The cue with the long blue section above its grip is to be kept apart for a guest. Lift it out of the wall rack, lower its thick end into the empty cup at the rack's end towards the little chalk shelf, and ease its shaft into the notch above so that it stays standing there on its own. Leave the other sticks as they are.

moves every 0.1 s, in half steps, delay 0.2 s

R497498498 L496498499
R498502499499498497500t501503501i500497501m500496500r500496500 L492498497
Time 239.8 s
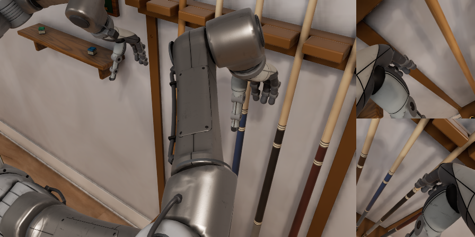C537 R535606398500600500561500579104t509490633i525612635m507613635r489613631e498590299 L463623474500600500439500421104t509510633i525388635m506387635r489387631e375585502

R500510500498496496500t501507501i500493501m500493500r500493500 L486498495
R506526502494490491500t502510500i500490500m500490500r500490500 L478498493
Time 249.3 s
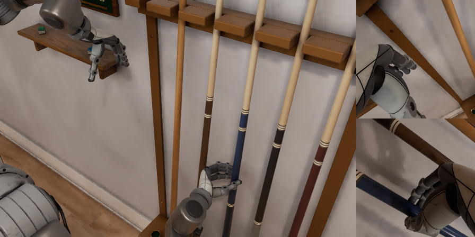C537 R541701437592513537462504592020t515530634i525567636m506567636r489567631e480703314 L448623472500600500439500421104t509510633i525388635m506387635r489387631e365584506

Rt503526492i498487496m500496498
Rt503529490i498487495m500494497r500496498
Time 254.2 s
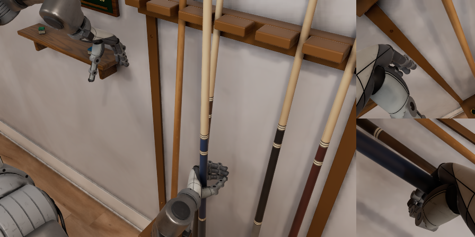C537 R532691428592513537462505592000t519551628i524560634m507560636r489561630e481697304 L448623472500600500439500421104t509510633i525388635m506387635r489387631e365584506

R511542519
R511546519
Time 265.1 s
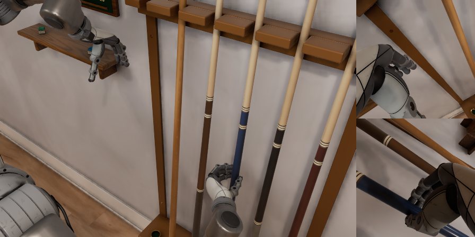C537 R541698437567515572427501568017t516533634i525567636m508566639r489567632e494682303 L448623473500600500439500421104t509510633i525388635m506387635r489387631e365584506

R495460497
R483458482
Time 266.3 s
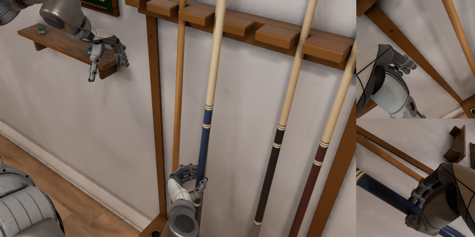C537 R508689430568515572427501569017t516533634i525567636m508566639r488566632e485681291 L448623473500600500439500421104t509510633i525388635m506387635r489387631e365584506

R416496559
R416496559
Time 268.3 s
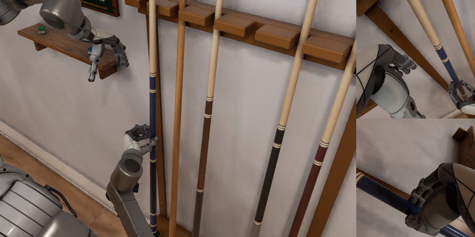C537 R475694480567516572427498568017t516533634i525567636m508566639r488566632e487706348 L448623473500600500439500421104t509510633i525388635m506387635r489387631e365584506

hold
hold
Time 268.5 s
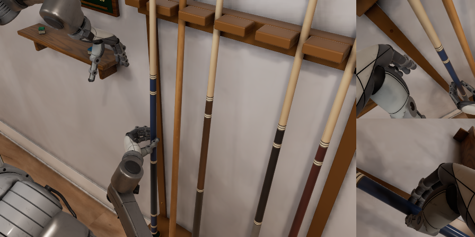C537 R475695480567516572427498568017t516533634i525567636m508566639r488566632e486706348 L448623473500600500439500421104t509510633i525388635m506387635r489387631e365584506

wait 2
R499496497498500499500
R501498496
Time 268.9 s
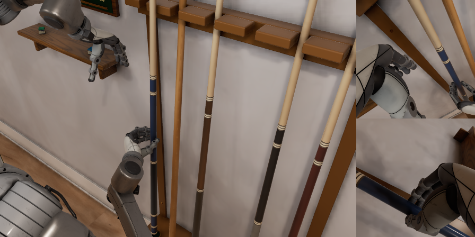C537 R475695480567516572427498568017t516533634i525567636m508566639r488566632e486706348 L448623473500600500439500421104t509510633i525388635m506387635r489387631e365584506

R502502497
R502504497
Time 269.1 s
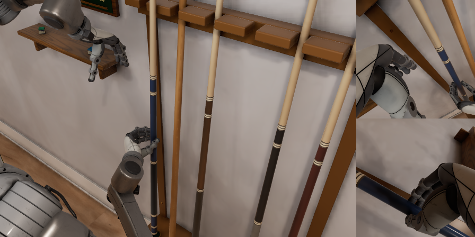C537 R475695479567517572427499568017t516533634i525567636m508566639r488566632e486706348 L448623473500600500439500421104t509510633i525388635m506387635r489387631e365584506

R499504497
R499506497
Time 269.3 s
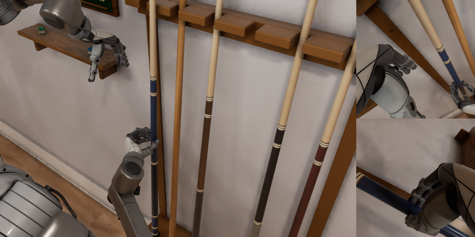C537 R476696479567516572427499568017t516533634i525567636m508566639r488566632e486706347 L448623473500600500439500421104t509510633i525388635m506387635r489387631e365584506

R498506499
R498506499
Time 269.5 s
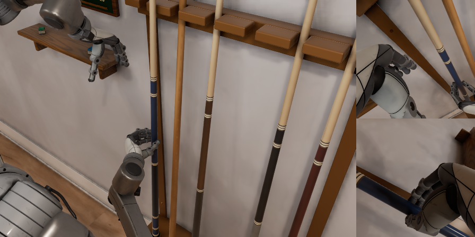C537 R476697479567516572427499568017t516533634i525567636m508566639r488566632e486707346 L448623473500600500439500421104t509510633i525388635m506387635r489387631e365584506

R497506498
R497506498
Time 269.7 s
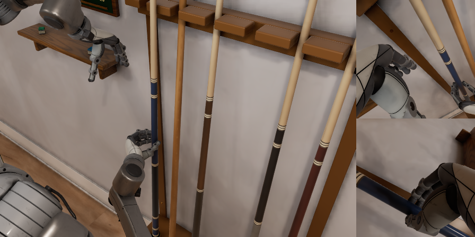C537 R476698479567517572427499568017t516533634i525567636m508566639r488566632e485707346 L448623473500600500439500421104t509510633i525388635m506387635r489387631e365584506

R498506499
R498506499
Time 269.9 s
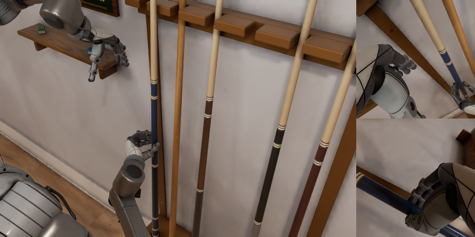C537 R476699479567517572427499568017t516533634i525567636m508566639r488566632e484708346 L448623473500600500439500421104t509510633i525388635m506387635r489387631e365584506

R498508499
hold
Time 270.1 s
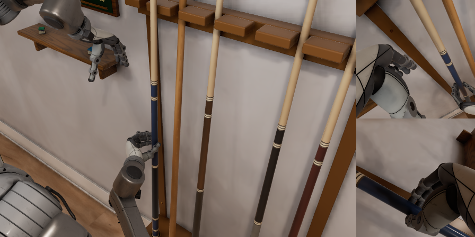C537 R476700479567516572427499568017t516533634i525567636m508566639r488566632e483708345 L448623473500600500439500421104t509510633i525388635m506387635r489387631e365584506

R497500498
hold
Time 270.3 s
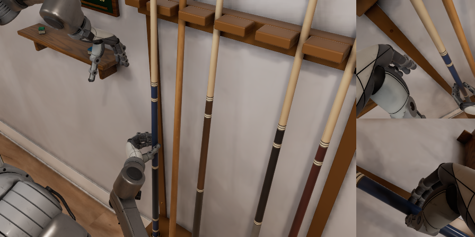C537 R476701479567516572427499568017t516533634i525567636m508566639r488566632e483709345 L448623473500600500439500421104t509510633i525388635m506387635r489387631e365584506

hold
hold
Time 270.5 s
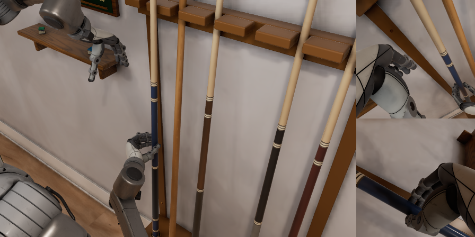C537 R476701479567516572427499568017t516533634i525567636m508566639r488566632e483709345 L448623473500600500439500421104t509510633i525388635m506387635r489387631e365584506

R496500502498500499500
R492500504
R487498508497500498500
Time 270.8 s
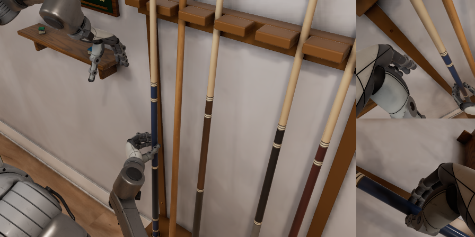C537 R476701479567516572427499568017t516533634i525567636m508566639r488566632e483708345 L448623473500600500439500421104t509510633i525388635m506387635r489387631e365584506

R482498512
R480498515498500496500
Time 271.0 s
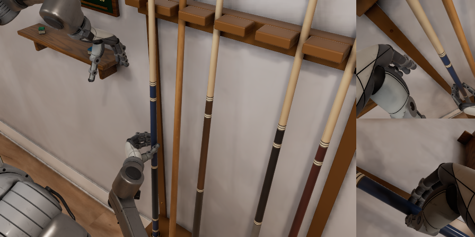C537 R475701480567516572427500568017t516533634i525567636m508566639r488566632e483708347 L448623473500600500439500421104t509510633i525388635m506387635r489387631e365584506

R482498517496500495500
R491498520
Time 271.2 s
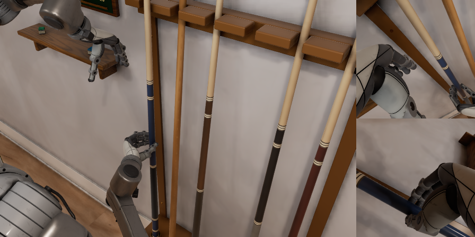C537 R473701482568516572427502568017t516533634i525567636m508566639r488566632e483709349 L448623473500600500439500421104t509510633i525388635m506387635r489387631e365584506

R506500523
R513500521
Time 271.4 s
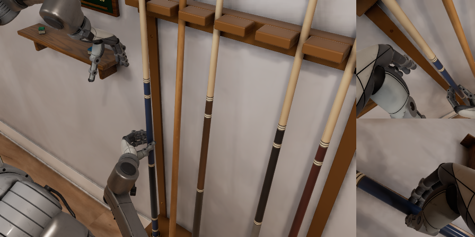C537 R472701484568516572427504568017t516533634i525567636m508566639r488566632e483708352 L448623473500600500439500421104t509510633i525388635m506387635r489387631e365584506

R513502516
R509502511
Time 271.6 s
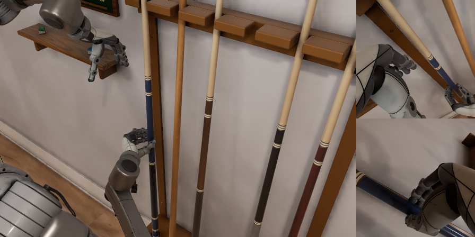C537 R473701487568516572427504568017t516533634i525567636m508566639r488566632e484708354 L448623473500600500439500421104t509510633i525388635m506387635r489387631e365584506

R506502506
R501500503
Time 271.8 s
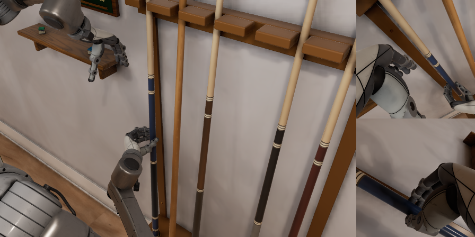C537 R474701488568516572427504568017t516533634i525567636m508566639r488566632e484708355 L448623473500600500439500421104t509510633i525388635m506387635r489387631e365584506

hold
hold
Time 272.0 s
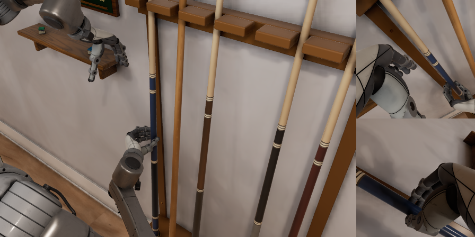C537 R475701488568516572427504568017t516533634i525567636m508566639r488566632e484707356 L448623473500600500439500421104t509510633i525388635m506387635r489387631e365584506

hold
R500500500t502513496i499494498m500497499r500497499
Rt500499500i500499500m500499500r500499500
Ri500501500m500501500r500501500
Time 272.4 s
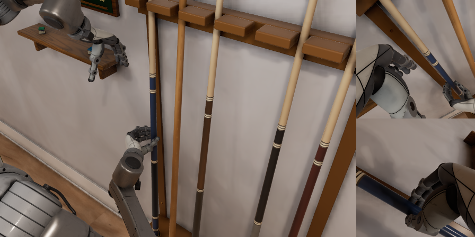C537 R475701488568516572427504568017t516533634i525567636m508566639r488566632e484707356 L448623473500600500439500421104t509510633i525388635m506387635r489387631e365584506

hold
Rt500501500i500501500m500502500r500502500
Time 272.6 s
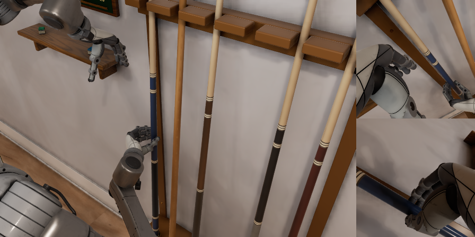C537 R475701489568516572427504568020t515531634i525568636m508566639r488567632e484707356 L448623473500600500439500421104t509510633i525388635m506387635r489387631e365584506

Rt500500499i500501500
R496498495t499496499i500505499m500505499r500505500
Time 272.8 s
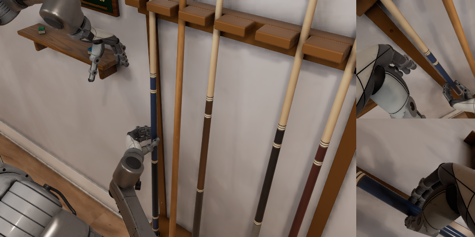C537 R475701489568516572427504568022t515531634i525569636m508568639r488568632e484707356 L448623473500600500439500421104t509510633i525388635m506387635r489387631e365584506

R491498489t499491499i500509499m499507497r500508499
R479498478t498490501i500510500m499511497r500510499
R466498465t498490500i500510500m499511497r500510499
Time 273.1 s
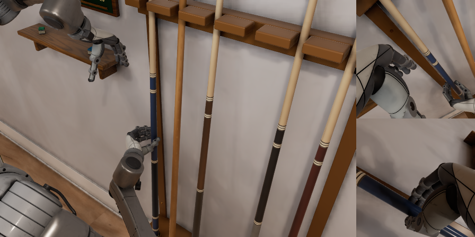C537 R475701488568516572427504568026t515529633i525571635m508570639r488571632e484708355 L448623473500600500439500421104t509510633i525388635m506387635r489387631e365584506

R455498453t498490501i500509500m500511499r500510500
R448498445t498490500i500509500m500509499r500510500
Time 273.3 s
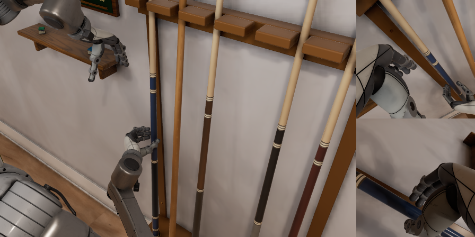C537 R472701485568517572427503568039t514522634i525578635m507577636r488577631e482709352 L448623473500600500439500421104t509510633i525388635m506387635r489387631e365584506

R449498446t499494500i500505500
R455498453t500498500
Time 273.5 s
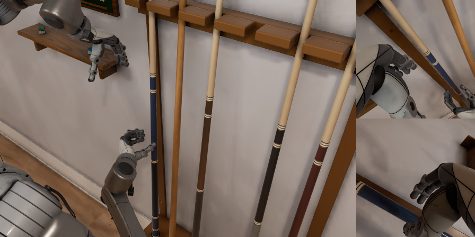C537 R467701480568516572427504568051t513516634i525584635m507583636r488583631e480711348 L448623473500600500439500421104t509510633i525388635m506387635r489387631e365584506

R468500466t500501500
R479500478t500502500
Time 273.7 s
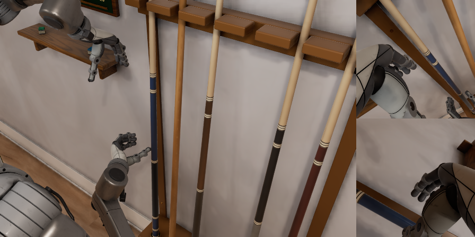C537 R460701473568516572427503568059t512512634i525588635m507587635r488588631e477713345 L448623473500600500439500421104t509510633i525388635m506387635r489387631e365584506

R490498490
R495498497
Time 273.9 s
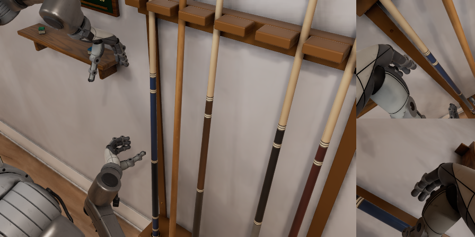C537 R459701471568516572427504568059t512513634i525588635m507588635r488588631e475713343 L448623473500600500439500421104t509510633i525388635m506387635r489387631e365584506

R498498499
hold
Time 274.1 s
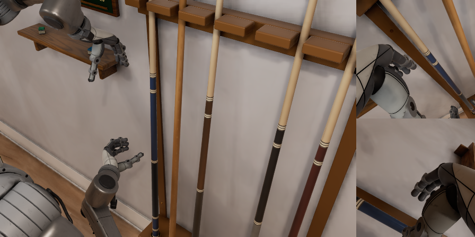C537 R458701470568516572427504568058t513514634i525588635m507588635r488588631e475714343 L448623473500600500439500421104t509510633i525388635m506387635r489387631e365584506

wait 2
R498500499
hold
R500500500
